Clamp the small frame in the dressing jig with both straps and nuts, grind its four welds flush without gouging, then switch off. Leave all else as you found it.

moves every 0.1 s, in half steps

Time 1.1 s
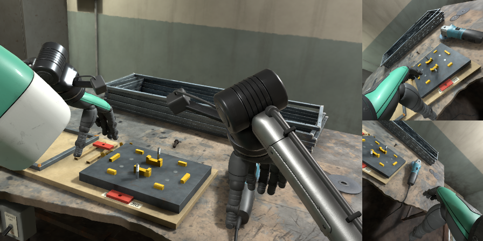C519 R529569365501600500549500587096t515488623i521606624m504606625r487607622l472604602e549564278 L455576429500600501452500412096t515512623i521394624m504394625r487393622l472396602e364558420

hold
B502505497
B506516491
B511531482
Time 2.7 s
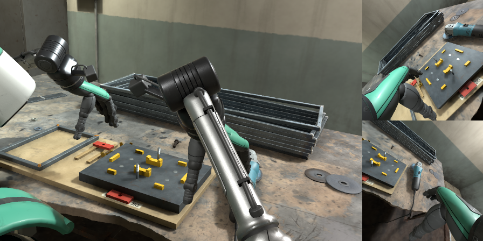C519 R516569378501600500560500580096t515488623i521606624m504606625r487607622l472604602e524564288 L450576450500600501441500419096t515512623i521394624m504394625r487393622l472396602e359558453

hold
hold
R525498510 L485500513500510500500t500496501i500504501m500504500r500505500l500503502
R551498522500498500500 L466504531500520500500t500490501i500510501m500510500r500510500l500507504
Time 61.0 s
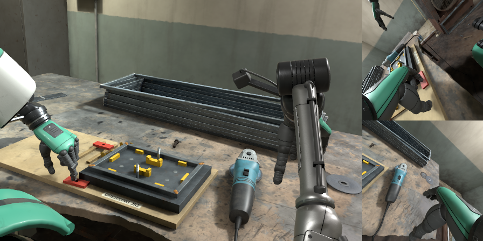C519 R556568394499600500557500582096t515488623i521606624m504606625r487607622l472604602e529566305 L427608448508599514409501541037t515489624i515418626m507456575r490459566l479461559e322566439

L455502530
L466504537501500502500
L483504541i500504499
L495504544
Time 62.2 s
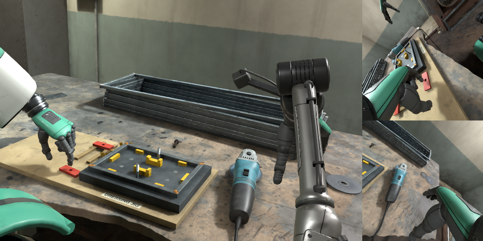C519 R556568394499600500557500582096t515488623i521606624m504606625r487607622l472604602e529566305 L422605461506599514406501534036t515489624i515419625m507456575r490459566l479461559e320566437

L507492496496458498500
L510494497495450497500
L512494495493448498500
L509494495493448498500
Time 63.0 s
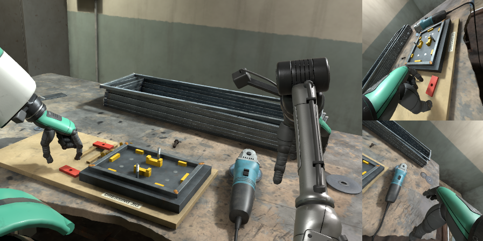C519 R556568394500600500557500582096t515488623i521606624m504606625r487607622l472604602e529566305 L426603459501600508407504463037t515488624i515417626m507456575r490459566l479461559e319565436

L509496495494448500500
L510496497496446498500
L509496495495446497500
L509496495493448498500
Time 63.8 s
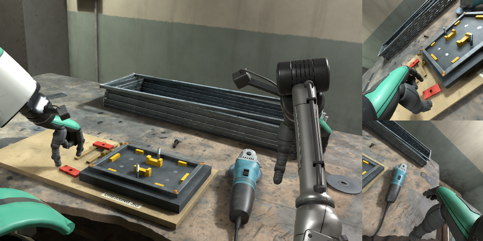C519 R556568394500600500557500582096t515488623i521606624m504606625r487607622l472604602e529566305 L429601457500600500454500411037t515488624i515417626m507456575r490459566l479461559e332561445

L502498499497482500500
L500498500500492500500
hold
hold
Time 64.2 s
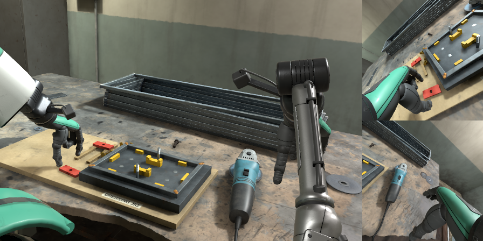C519 R556568394499600500557500582096t515488623i521606624m504606625r487607622l472604602e529566305 L430601457500600500459500409037t515489624i515417626m507456575r490459566l479461559e335560446

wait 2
Lt500501500i500499500
Lt500506501i500493501
Lt500514501i500485500
Lt500519499i500481498
Lt500517497i500485497
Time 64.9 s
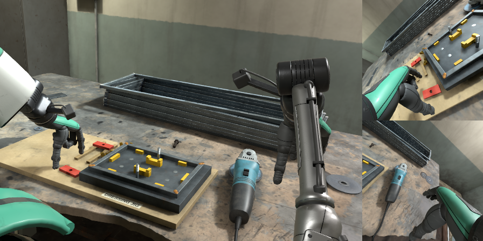C519 R556568394499600500557500582096t515488623i521606624m504606625r487607622l472604602e529566305 L430601457500600500459500409061t515505625i515400625m507456575r490459566l479461559e335560446

Lt500511498
hold
hold
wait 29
L502514499500510500500t500492502i500510502
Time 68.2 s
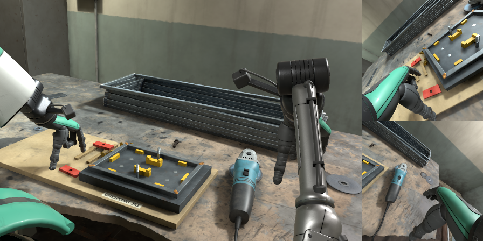C519 R556568394499600500557500582096t515488623i521606624m504606625r487607622l472604602e529566305 L430601457500600500459500409072t515512623i515395624m507456575r490459566l479461559e335560446

L502526499500518500500t500486501i500515501
L502530499498520501500t500485500i500517496
L500522500500516500500t500489496i500513489
L500514500t500490490i501512483
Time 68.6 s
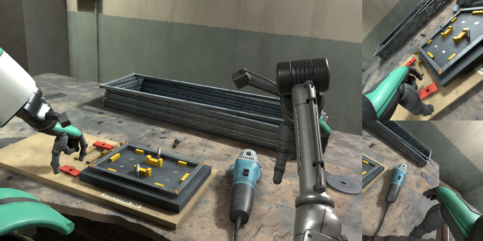C519 R556568394499600500557500582096t515488623i521606624m504606625r487607622l472604602e529566305 L430606457500600500448500414046t515496623i515415620m507456575r490459566l479461559e332563445

Lt501488484i501509488
Lt501490486i501503493
Lt500496492i500502499
Lt499499498i500501499
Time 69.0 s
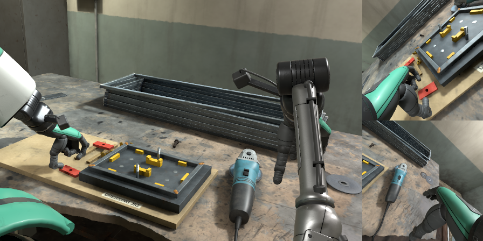C519 R556568394499600500557500582096t515488623i521606624m504606625r487607622l472604602e529566305 L430607457500600500447500415029t516484607i516423608m507456575r490459566l479461559e332563445

Lt499497500i500504499m500500498r500500499l500500499
Lt500499500i500501500m499500500r500500501l500500501
Lt500497499i500503499m500500499r500500499l500500499
Lt501500499i500498500m500500501r500500501l500500501
hold
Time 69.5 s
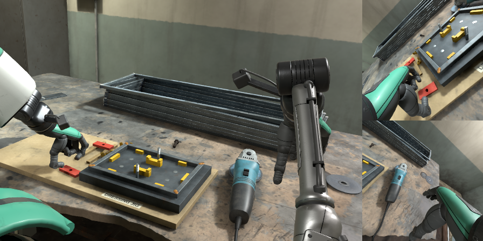C519 R556568394499600500557500582096t515488623i521606624m504606625r487607622l472604602e529566305 L430607457500600500447500415025t516482607i517426607m506456574r490459565l478461559e332563445

L499502498t501498500i500502501
L499516498497502500500t500499500i500502501l501500500
L499530498t500496499i500504499m500500498r500500498l501499498
L500536500t500499500i500501500m499500500r500501500l501500500
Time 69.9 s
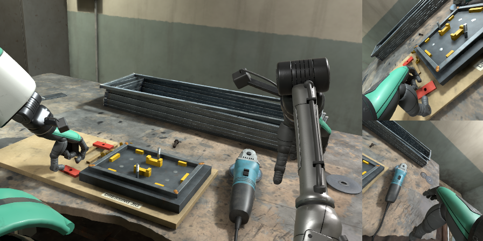C519 R556568394499600500557500582096t515488623i521606624m504606625r487607622l472604602e529566305 L430610457500600499447499415024t516480606i517427607m506456574r490459566l479461559e331564445

L500530497t500498500i500503500m500500499l500500499
L500518497t500500501i500500501m500500501r500500501l500500501
Lt500499500i500502500
Li500499501
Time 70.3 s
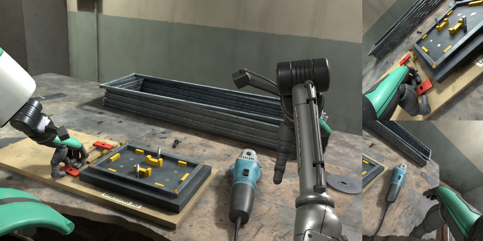C519 R556568394500600500557500582096t515488623i521606624m504606625r487607622l472604602e529566305 L430614457500600499447499415021t516478607i517429607m506456574r490460566l479461560e331565445

hold
Lt500498500i500502501
Lt501495500i501504501
hold
Lt501496500i501505500
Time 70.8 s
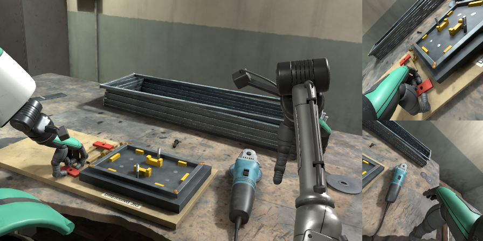C519 R556568394499600500557500582096t515488623i521606624m504606625r487607622l472604602e529566305 L430614457500600499447499415014t517474606i518433607m506456574r490460566l479461560e331565445

Li500505500
Lt500498500i500505500
Lt500502500i499500500
Lt500499499i500502499m500500499r500500499l500500499
Lt500496498i501504498m500500497r500500497l500500497
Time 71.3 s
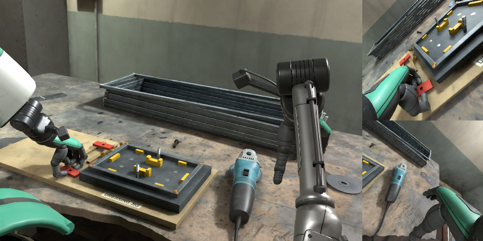C519 R556568394499600500557500582096t515488623i521606624m504606625r487607622l472604602e529566305 L430614457500600499447499415012t517473606i518435607m506456574r490460566l479461559e331565445

Lt500493497i501506497l501500497
Li501506498m500500497r500500497
L500496500t500493498i501508498m500500497r500500497l501499498
L500492500m500500497l501500498
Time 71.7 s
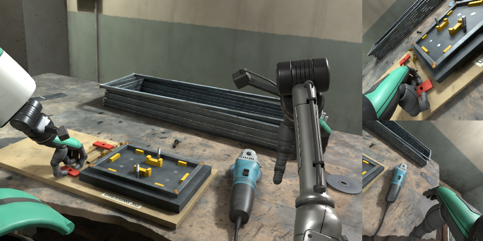C519 R556568394499600500557500582096t515488623i521606624m504606625r487607622l472604602e529566305 L430614457500600499447499415011t517472606i518436608m506456570r490460562l479460556e331565445

L500484503m500500497r500500497l500500498
L501474502m500500497r500500497l500500498
L504456502502504499500
L511438501500510500500m500500497r500499497l500499498e507476502
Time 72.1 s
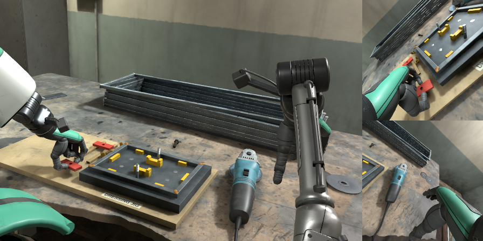C519 R556568394499600500557500582096t515488623i521606624m504606625r487607622l472604602e529566305 L431608457500600499445500416011t517472607i518436608m506456566r490460559l479460553e331564445

L524422506500514500500
L536416509500520500500
L545434509500532500500i502508496m500499498r500499499l500499499
L550458510500544500500
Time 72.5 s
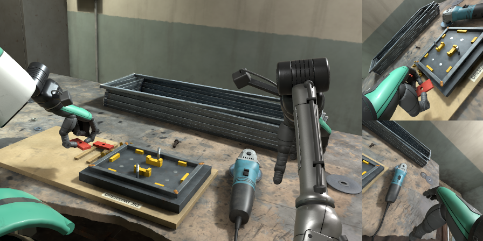C519 R556568394500600500557500582096t515488623i521606624m504606625r487607622l472604602e529566305 L438593459500600499431499428011t517472607i518436608m506456564r490459557l478459552e336559447

L557480512502550499500
L564490514500550497500i501508496r499499499l500499499
L567498514500550497500e544494515
L567500514500550497500e553496516
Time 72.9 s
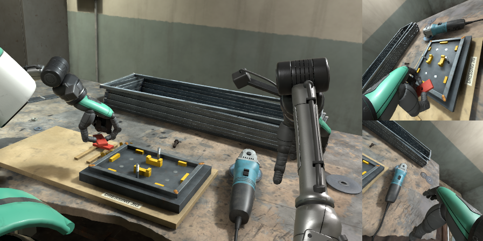C519 R556568394500600500557500582096t515488623i521606624m504606625r487607622l472604602e529566305 L452591462500600499409499458011t517472607i518436608m506455563r490458556l478458551e345558450

L568498515502550499500
L570500514502552499500
L570498514500552497500
L567500514500550497500
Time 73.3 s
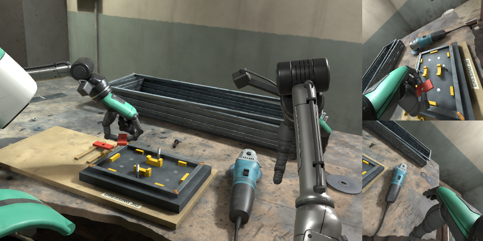C519 R556568394500600500557500582096t515488623i521606624m504606625r487607622l472604602e529566305 L466591465500600499400500493011t517472607i518436608m506455563r490458556l478458551e359559453

L568500515502550499500
L570504514502550499500
L574510516502548499500
L577512516502544499500
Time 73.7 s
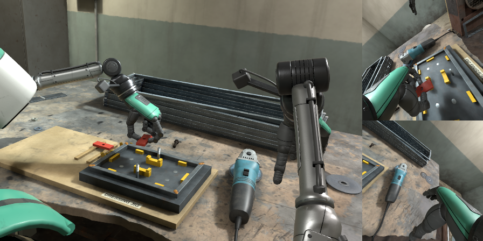C519 R556568394500600500557500582096t515488623i521606624m504606625r487607622l472604602e529566305 L481593468499600499404500528011t517472607i518436608m506455563r490458556l478458551e379562453

L567514514502534499500e603500473
L549512511502524499500
L525506508502512499500
hold
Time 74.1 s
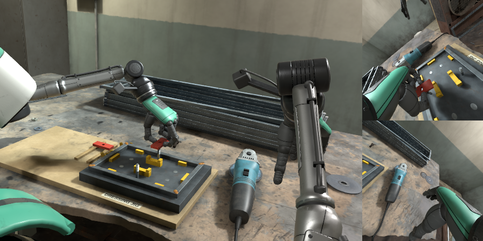C519 R556568394499600500557500582096t515488623i521606624m504606625r487607622l472604602e529566305 L490595470500600499409500542011t517472607i518436608m506455563r490458556l478458551e396562448

L500498503
hold
hold
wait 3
L497502500502500499500
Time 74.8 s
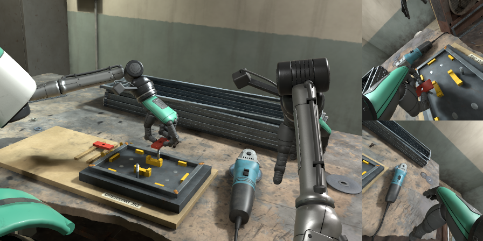C519 R556568394499600500557500582096t515488623i521606624m504606625r487607622l472604602e529566305 L490595470500600499409500542011t517472607i518436608m506455563r490458556l478458551e396562448

L497508500502498499500
L497512500500498497500
L499512498
L499510498500498497500
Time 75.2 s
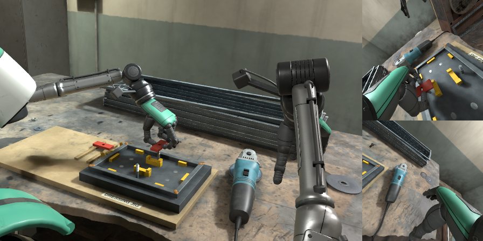C519 R556568394499600500557500582096t515488623i521606624m504606625r487607622l472604602e529566305 L490597470501600500409501541011t517472607i518436608m506455563r490458556l478458551e394564449

L499508498
L496510498502498499500
L497510500
L499512498
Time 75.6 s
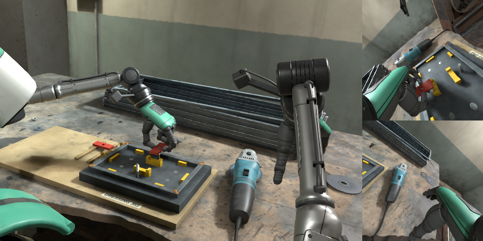C519 R556568394499600500557500582096t515488623i521606624m504606625r487607622l472604602e529566305 L489599470502600501408502540011t517472607i518436608m506455563r490458556l478458551e392565450

L500512500
L500510500
L500508500
L499510498
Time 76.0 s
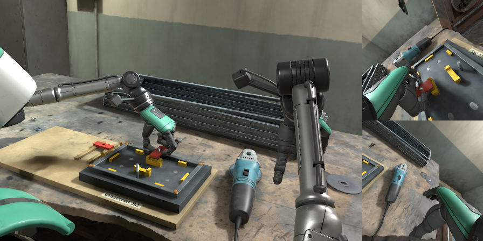C519 R556568394499600500557500582096t515488623i521606624m504606625r487607622l472604602e529566305 L490602470502600501408502540011t517472607i518436608m506455563r490458556l478458551e392566450

L500510500
L500510500
L500508500
hold
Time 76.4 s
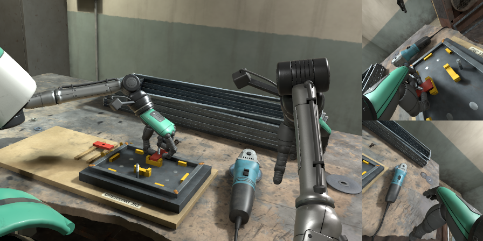C519 R556568394499600500557500582096t515488623i521606624m504606625r487607622l472604602e529566305 L490604470502600501408502540011t517471607i518436608m506455563r490458556l478458551e392568450

hold
Lt501495498i501507497r500499500
L499500498t500498499i500503499
Lt500501500i500499500r500501500
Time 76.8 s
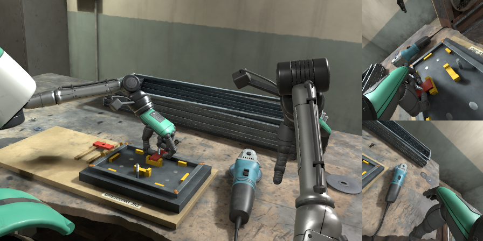C519 R556568394499600500557500582096t515488623i521606624m504606625r487607622l472604602e529566305 L490604470502600501408502540011t517472607i518436608m506455563r490457556l478458551e392568450

Lr500501500
Lt500503500i500498500
L500500500t500503500i500498500
Lt499506501i499494499m500500501r500500501l500500501
Lt498509500i499490499m500501506r500500503l500502503
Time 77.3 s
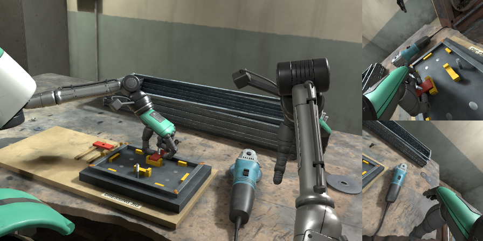C519 R556568394499600500557500582096t515488623i521606624m504606625r487607622l472604602e529566305 L490605470502600501408502540017t517476607i517432608m506455563r490458556l478458551e392568450

Lt499507500r500501503l501502505
Lm500501510r500501507l501501503
Lm500500509r500501505l501501504
L500500497m500498509l501501504
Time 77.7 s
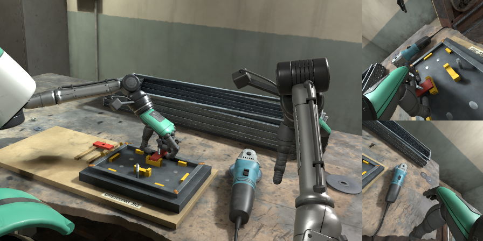C519 R556568394499600500557500582096t515488623i521606624m504606625r487607622l472604602e529566305 L489604470502600500408502540027t516483607i517424607m506457573r490460563l478460556e392568450

L499494498i500501500m500499507r500500502
L499484498r500500502l500500502
L500474500m500500503r500500502l500500501
L500464500m500500499
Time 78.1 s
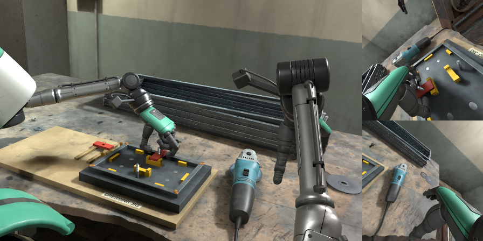C519 R556568394499600500557500582096t515488623i521606624m504606625r487607622l472604602e529566305 L490602470502600501408502540028t516483607i517424607m506456579r490460565l478461559e392567450

L498456501m500501496e500474497
L485448507500488500500m500501495
L470444517500474500500
L458456525500458500500
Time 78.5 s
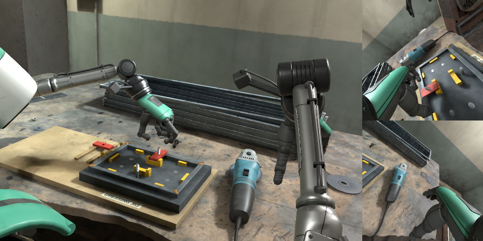C519 R556569394499600500557500582096t515488623i521606624m504606625r487607622l472604602e529566305 L487592472502600501405502532027t516483607i517424607m506457575r490460566l479461559e389561451

L454472526500448500500
L450488527498442501500
L448494528498440501500e427480507
L446498533498440501500e430480502
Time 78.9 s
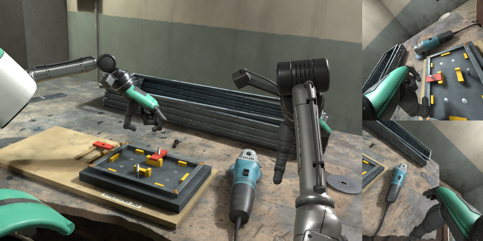C519 R556568394499600500557500582096t515488623i521606624m504606625r487607622l472604602e529566305 L477588478501600501400501493027t516483607i517424607m506457575r490460566l479461559e374558453

L446498533499440498500e439482499
L445500531498440501500
L445500531498440501500
L448502531498440501500
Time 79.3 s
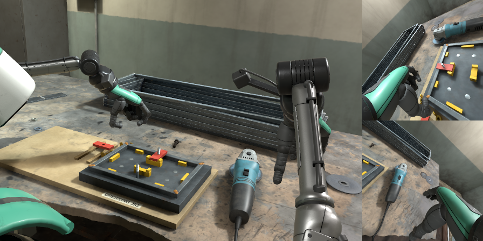C519 R556568394499600500557500582096t515488623i521606624m504606625r487607622l472604602e529566305 L465588484501600501413501452027t516483607i517424607m506457575r490460566l479461559e362555453

L448506531498440501500
L448514531498442501500
L448524531498444501500e479496497
L445544531498454501500e473502496
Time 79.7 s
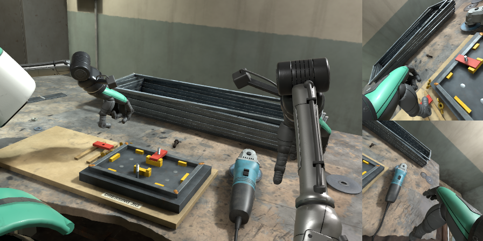C519 R556568394500600500557500582096t515488623i521606624m504606625r487607622l472604602e529566305 L454591491501600500440501420027t516483607i517424607m506457575r490460566l479461559e356554452

L442564534498464501500
L452562527500474500500
L466550519501482502500
L484528509
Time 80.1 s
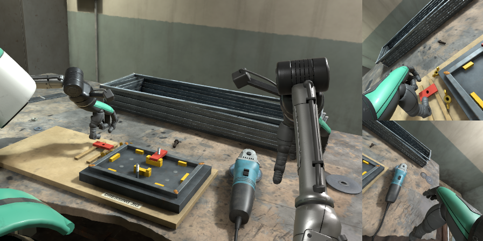C519 R556568394500600500557500582096t515488623i521606624m504606625r487607622l472604602e529566305 L444603497501600500458501409027t516483607i517424607m506457575r490460566l479461559e351558452

hold
L500500500500500500500
hold
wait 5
L499516498t501497499i500501500
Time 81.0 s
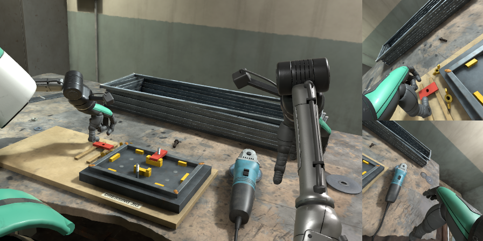C519 R556568394499600500557500582096t515488623i521606624m504606625r487607622l472604602e529566305 L444605497500600500458500409027t516483607i517424607m506457575r490460566l479461559e351558452

L500534497498500501500t500496499i500503499m500500499
L499540498t500498500i500502501m500500499
L500532500t500499500i500501500
L500518500t500497499i500504499m500500498r500500498l500500499
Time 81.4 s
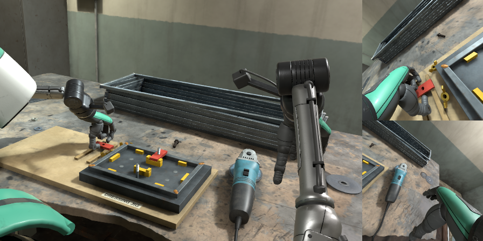C519 R556569394499600500557500582096t515488623i521606624m504606625r487607622l472604602e529566305 L444612497499600500458499409023t516480606i517427608m506457574r490460566l479461559e351561452

Lt500501500i500501500m500500501r500500501l501500500
Lt500499500i500503500m500500499r500500499
Li500499501m500500501r500500501l500500501
Lt500498500i500502500m500500501
Lt501496500i501505500
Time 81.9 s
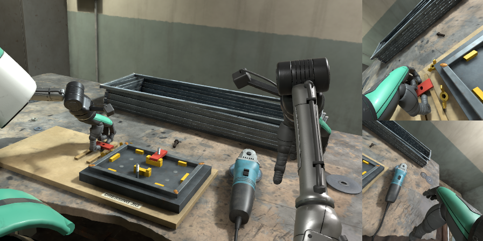C519 R556568394499600500557500582096t515488623i521606624m504606625r487607622l472604602e529566305 L444612497500600500458500409020t516478606i517429607m506457574r490460566l478461560e351561452

Lt501496500
Lt501496500i501505500
Li500504500
Lt500498500i500504500
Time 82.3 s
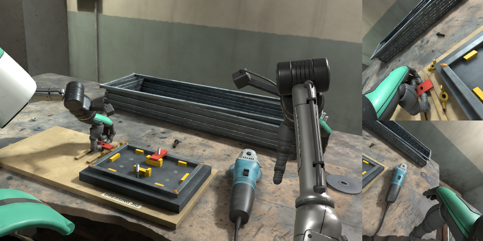C519 R556568394499600500557500582096t515488623i521606624m504606625r487607622l472604602e529566305 L444612497500600500458500409012t517473606i518435608m506457574r490460566l478461560e351561452

Li499500500
Li500502499m500500499l501500499
Lt500496498i501505497m500500497r500500497l501500497
Lt500494498i501508497
Li501507497m500500497r500500497
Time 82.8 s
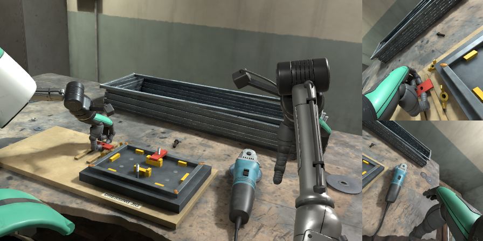C519 R556568394499600500557500582096t515488623i521606624m504606625r487607622l472604602e529566305 L444612497500600500458500409011t517472606i518436607m506457572r490460563l479461557e351561452

L499496498t501493498i502509497m500500497r500500497l501500498
L499492498m500500497l501500498
L500482500m500500497r500500497l500500498
L502472499t500493497i501509496m500500497r500500497l500500498
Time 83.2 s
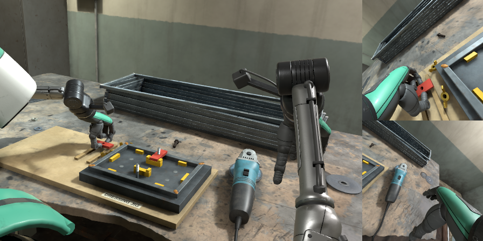C519 R556568394499600500557500582096t515488623i521606624m504606625r487607622l472604602e529566305 L444610497500600500459500409010t518471606i518436608m506457568r490460560l479460555e351561452

L503454495500506500500e500478497
L508438488500512500500m500500497r500499497l500499498
L516424476500520500500
L523424462500530500500
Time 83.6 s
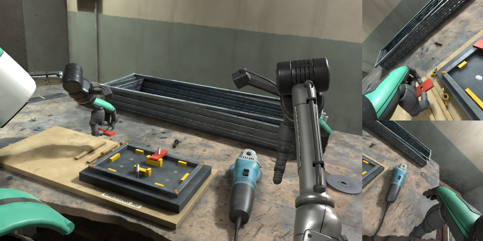C519 R556568394499600500557500582096t515488623i521606624m504606625r487607622l472604602e529566305 L446598493499600500449499414010t518471606i518436608m506457565r490459557l479460552e351556452

L528442455499540498500m500499498r500499499l500499499
L529466454499548498500
L532486449499552498500
L534494445500554500500m500499499r499499499l500499499e507502502
